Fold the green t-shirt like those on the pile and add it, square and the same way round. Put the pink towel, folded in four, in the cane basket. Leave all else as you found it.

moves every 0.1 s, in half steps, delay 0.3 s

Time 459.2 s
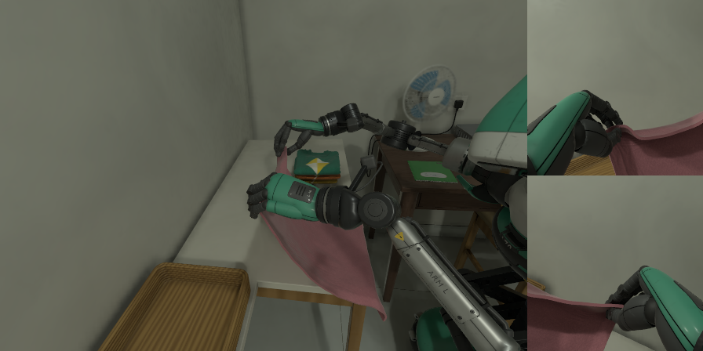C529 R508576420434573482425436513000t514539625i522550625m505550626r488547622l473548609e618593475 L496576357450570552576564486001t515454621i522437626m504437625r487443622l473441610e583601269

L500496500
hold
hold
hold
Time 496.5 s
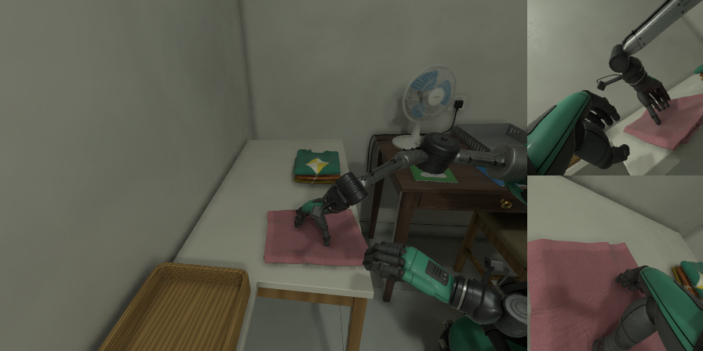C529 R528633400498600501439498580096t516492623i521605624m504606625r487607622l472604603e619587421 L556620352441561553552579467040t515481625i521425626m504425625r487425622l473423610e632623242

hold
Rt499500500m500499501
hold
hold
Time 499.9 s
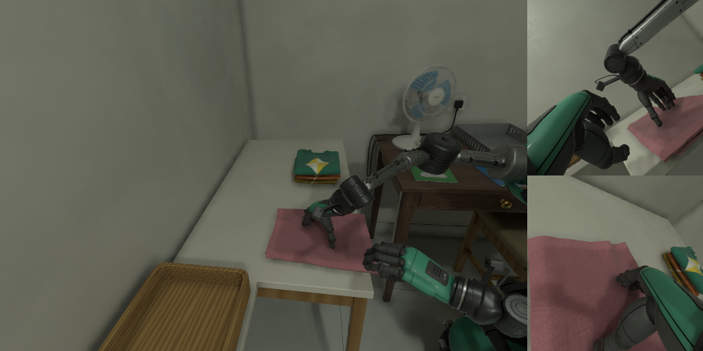C529 R532633398499600502450498586096t515492623i521607624m504607625r487607622l472604603e619586420 L556620352441561553552579467040t515481625i521425626m504425625r487425622l473423610e632623242

Ri500499501
Rm499498500
hold
R500500500
R500496500
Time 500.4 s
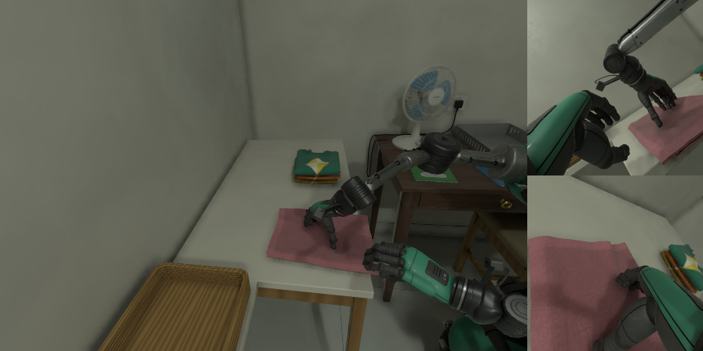C529 R533633398499600502451498587096t515492623i521606624m504606625r487607622l472604603e619586420 L556620352441561553552579467040t515481625i521425626m504425625r487425622l473423610e632623242

R502490500
R502482500500498500500
R502476500502496502500t500498500m500499500
R502472500504496502500t500496500m501501500
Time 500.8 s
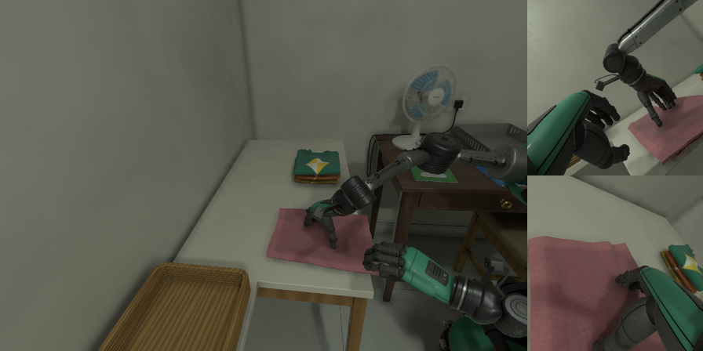C529 R533633398499600502451498587096t515492623i521605624m504606625r487607622l472604603e619586420 L556620352441561553552579467040t515481625i521425626m504425625r487425622l473423610e632623242

R504474500504496504500e504482504
R504476502504494504500t500498500e507480509
R508476503505490505500r500499500
R513478505507486507500
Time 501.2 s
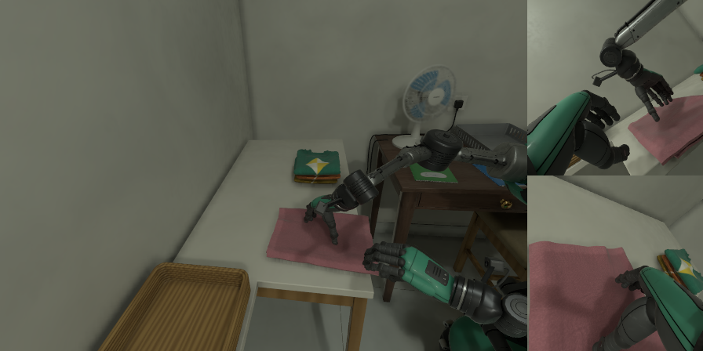C529 R533628398498600504449496586096t515489623i521605624m504605626r487607622l472604603e619584421 L556620352441561553552579467040t515481625i521425626m504425625r487425622l473423610e632623242

R517474508507484511500t500501500r500498500l500499500 Lt500501500l500499500
R521474512508480515500t500507502i500497501m500498500 L502498500
R528474513508476517500t500503501m500497500r500497500l500498501 Lt500502500i500499500m500499500r500499500l500499500
R532476516510474519500 L504498500
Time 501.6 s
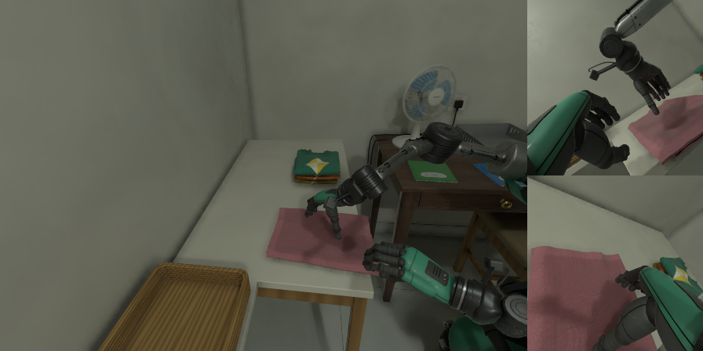C529 R535624399493599507443490581096t515488623i521605624m504606626r487606622l472604603e621581425 L556620352441561553552579467040t515481625i521425626m504425625r487425622l473423610e632623242

R534480516510472519500t500501500i500497500m500497500r500497500l500501500 Li500498500m500498500r500498500l500498499
R536482518509472521500t500504501i500498501m499500500e546484567 L504500500t500501500
R536484518509472521500t500501500i500499500m500499500r500499500l499500500 Lt500502500i500498500m500498500r501498500l500498500
R536488518509474521500t500501500i500499500r500498500l500499500 L504498500
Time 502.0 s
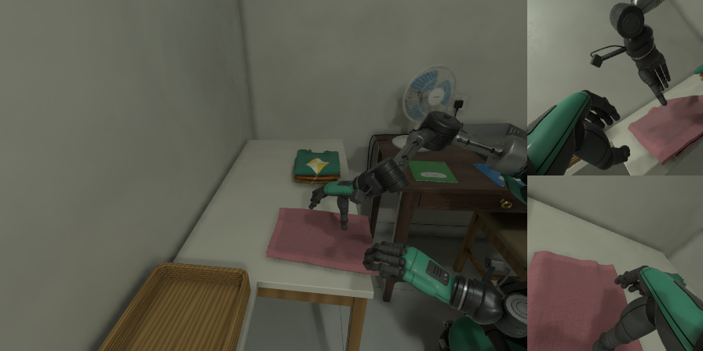C529 R540619402479597512432477570096t515492624i521602625m504603626r487603622l472599605e627577437 L556620352441561553552579467043t515482625i521425626m504424625r487424622l473422610e632623241

R536494516506476519500t500507501i500495501m500498500r500496500l500498501 L504498500t500502500r500498500l500499500
R536498516506478517500t500502500i500497500m500497500r500497500l501500500 L504500500i500499500m500499500
R538500516506478517500t500502500i500497500m500496500r500496500l500499501 L506500501t500502500i500498500m500498500r500498500l500498500
R540504517506480519500i500499499m500496500r500498500l500499500 L509502505502498500500
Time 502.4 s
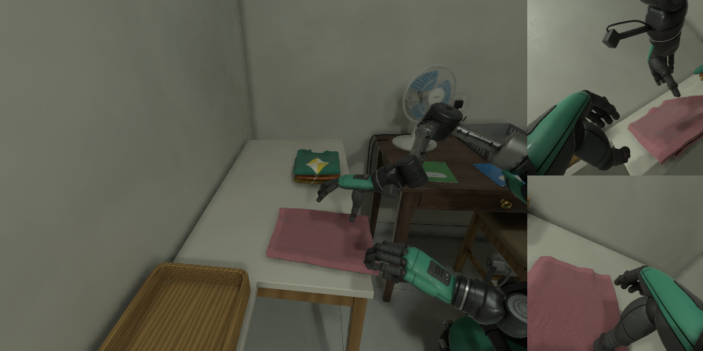C529 R546616405462592512425462554092t515494625i521600626m504602626r487601622l472599605e636574451 L557620352441561553552579467046t515484625i521423626m504422625r488422622l472420609e632623241

R542506517505480522500t500502500i500498500m500495500r500497500l500498501 L511502509502496500500t500502500i500498500m500498500r500498500l500498500
R544508519503480522500t500501500i500501500m500499500r500498500l500497501e560524551 L511506511502494500500i500498500l500499500
R546510519503478522500t500507501i500497501m500499500r500496500l500498501e566524549 L514506515502494502500t500503500i500497500m500498500r500498500l500498500
R548510519502480520500t500501500i500497500m500497500 L516508516504494502500i500498500m500498500r500498500
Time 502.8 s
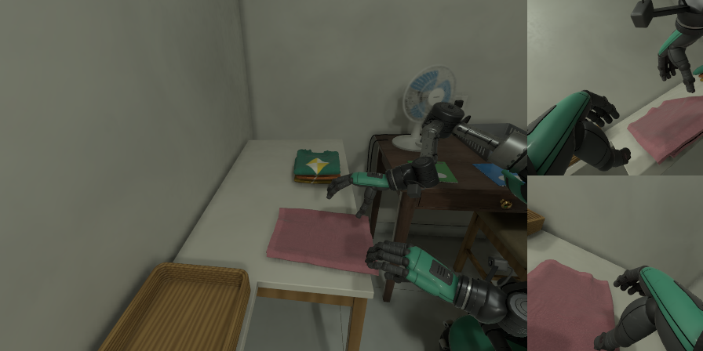C529 R553616409449585509424450541084t515497625i521596626m504598625r488597622l472597606e646577462 L558620353441561553553579468050t515485625i521421626m504421625r488420622l472418609e632623241

R548512517502480520500t500502500m500495500r500497500l499499500 L516506518504492502500t500503500i500498500m500497500r500497500l500497500
R546516517502482520500t500500499r500498500 L516508520504490500500
R542516515502482518500i500498499m500496500r500497500l500498501 L517510522504492500500t500502500i500498500m500498500r500498500l500498500
R536516514502484516500t500501500i500497500r500498500 L516510520504492500500i500498500
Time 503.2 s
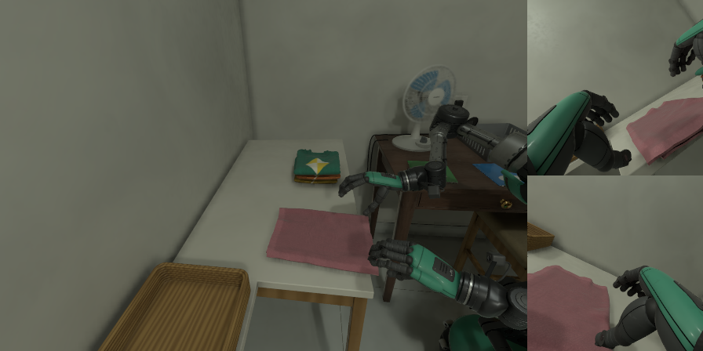C529 R562617412436577502427438528077t515501625i521593626m504595625r488593622l473594607e658582472 L561622355438559552553580472055t515488625i521418626m504419625r488418622l472416609e631628244

R529516511502486516500i500501500m500500499r500498500 L514510518504492502500t500502500i500498500m500498500r500498500l500499500
R525518507500490514500t500507500i500498500m500498499 L512512521502492502500
R521518506499490512500t499499500i500499500m500499500 L510514521502492500500i500498500l500499500e493526527
R517520504499492510500t499502500i500497500m500498501r500499500l500499500 L510514521502492500500i500499500m500499500r500499500
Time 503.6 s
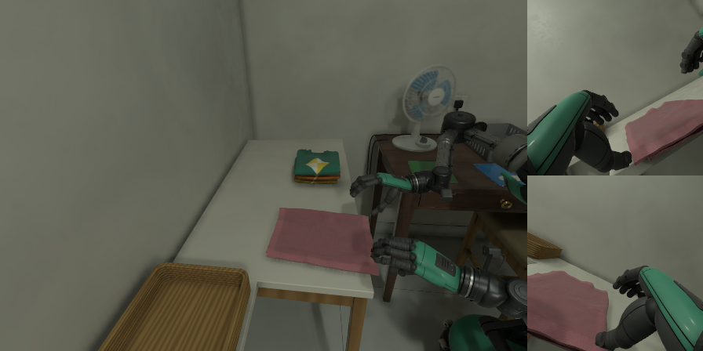C529 R570620415427568495433428519073t516502625i521590625m504590625r488590622l472592608e672591479 L564623360435558550555581478059t515490625i521416626m504416625r487416622l472413609e630635249

R517522504501492510500t500501500r500498500l500498501 L510516521504492500500t500501500i500499500m500499500r500499500l501499500
R514528502501492508500t500510500i500495500m500497500 L510520521504494500500
R512530503501492508500t500500499i500498500m500498500 L510524521502494500500t500502500i500499500m500499500r500499500l500499500
R512532503501494508500t500499500 L511524523502492502500
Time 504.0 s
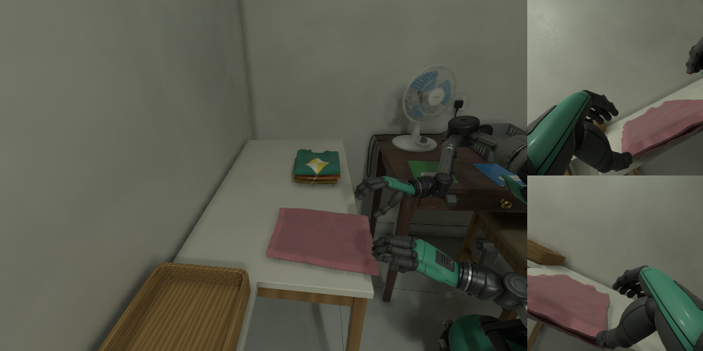C529 R574624415422561490438423514070t515504625i521589626m504589625r488589622l473591609e680597481 L566626364432557547556581482061t515491625i521415626m504415625r487414622l472412609e629640255

R510532503501496506500t500497500 L511526525502492500500i500499500m500499500r500499500
R506530501498496504500 L509524523502494500500
R502524502498498504500 L506522519502496500500
R502520500 L504518514502496500500
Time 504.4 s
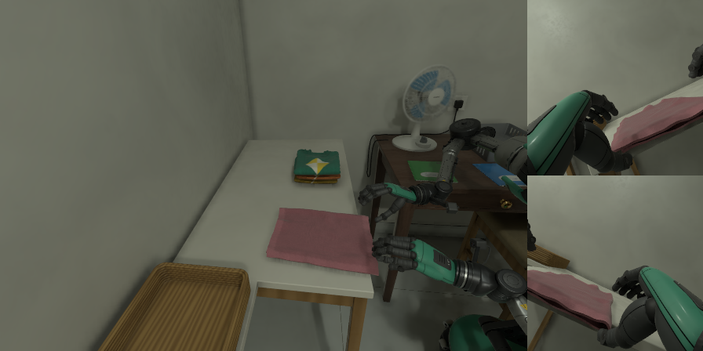C529 R577630416419557487442419511065t515506625i521586626m504587626r488588622l473590609e684600481 L568631368430555545556582487064t515493625i521414626m504414625r487413622l472411609e629647261

R502514500 L503512510502496500500
hold
R500502500500498500500
hold
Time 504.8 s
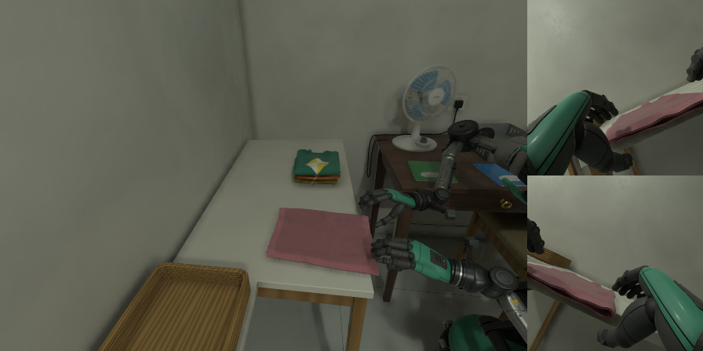C529 R577635416418555486443418511065t515506625i521587626m504587626r488588622l473590609e683602481 L569636372428555543557582489064t515493625i521414626m504414625r487413622l472411609e631652266

hold
R494500499t500499500 L492500499
R483500496t500501500i500499500m500499500r500499500l500499500 L484500500t500499500m500501500r500501500e490492497
R473500495t500509500i500495500m500497500 L474500501t501497500i500502500
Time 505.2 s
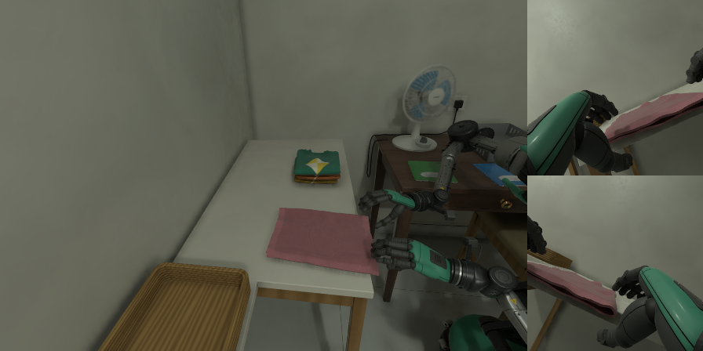C529 R577636416418555485443418510065t515506625i521587626m504587626r488588622l473590609e683602481 L569636372428555543557582490064t515493625i521414626m504414625r487413622l472411609e631653268

R467500494t500503500i500498500m500498500r500497500l500498500 L470500501t500499500m500502500r500502500l500502500
R469500496t500499500 L470500499t501496500i500502500
R475498497t500504499i500496499m500496499r500495500l500496500 L476498501t501488500i500506500m500504500r500504500l500505500
R482496500t500498500i500501500m500499500 L482494502t500497500i500503500
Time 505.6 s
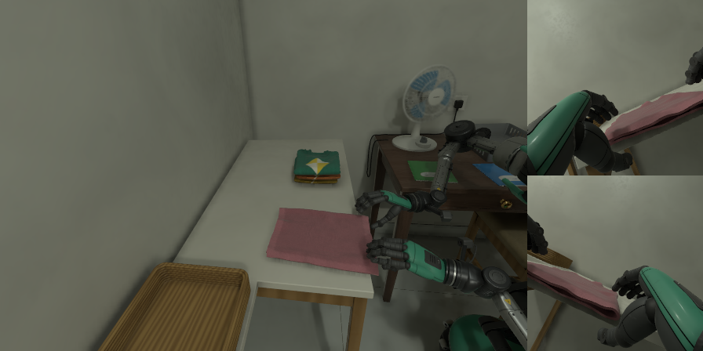C529 R573636415418555485443418510059t515510625i521584626m504585626r488587622l473588609e680602481 L565636373428555543557582490062t515492625i521414626m504414625r487414622l472411609e629652268

R486492502t500506500i500497500m500498500r500494500l500494500 L486492504t500494500i500504500m500503500r500507500l500506500
R490488501t500501500i500498500m500498500r500498500l500499500 L490490501t499500500m500502500r500502500l500501500
R494486501t500504500i500495500m500495500r500495500l500495500 L494486501t500497500i500505500m500505500r500505500l500504500
R498484500t500504500i500495500m500495500r500495500l500496500 L500482500t500497500i500505500m500505500r500505500l500504500
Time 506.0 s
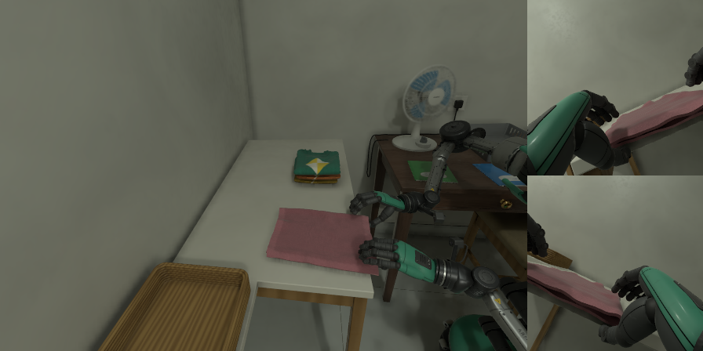C529 R568636415418555485443418510056t515511625i521583625m504583625r488582622l473584609e674601480 L561636373428555543557582490051t516485625i521419626m504418625r487417622l472416609e628651268

R502482500t500504500i500495500m500495500 L504482500t500496500i500505500m500505500
R504482500t500504500i500495500m500495500r500495500l500496500 L504484500t500496500i500505500m500505500r500505500l500504500
R504484500t500505500i500495500m500495500r500495500l500496500 L504486500t500495500i500506500m500505500r500505500l500505500
Ri500495500m500495500r500495500l500496500 L502490500t500495500m500505500r500505500
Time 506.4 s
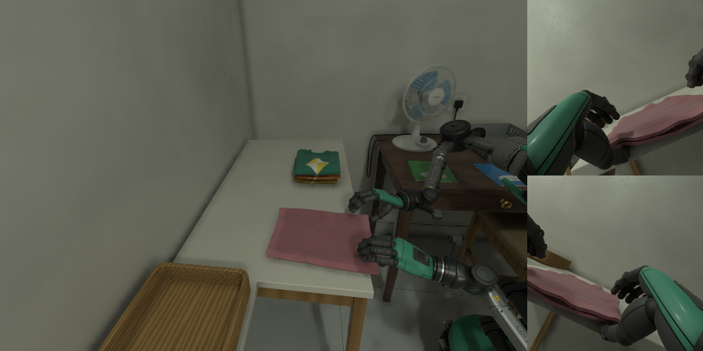C529 R567633415418555485443418510047t515515625i521578625m504578625r488576622l473579609e674600480 L560633373428555543557582490044t515482625i521424626m504423625r487423622l472421609e627651269

R498496500t500505500i500495500m500495500r500496500l500495500 L498496500t500496499m500501500r500506500l500506500
R494500501t500505500i500496500m500496500 L492500501t501486497i500507498m500504499r500506500l500507500
R490500501t500506499m500499500r500495500l500494500 L488500501t500499500i500501500m500501500r500502500l500503500e492492499
R490500501t500502500m500498500r500499500l500499500 L490500501t500495499i500503499m500502499r500503500l501504500
